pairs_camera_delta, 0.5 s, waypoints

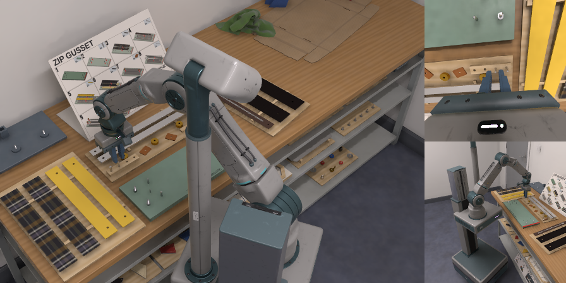R -296 48 1773, 0 69 73, -75 48 -45, 15. Base. Camera 1379, 0 -69 -72

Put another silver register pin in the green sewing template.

position x=-3 y=+18 z=+19 rotation rx=+0.2 ry=-0.2 rz=+0.2 | base forward=+0 left=+0 turn_left=+0.0
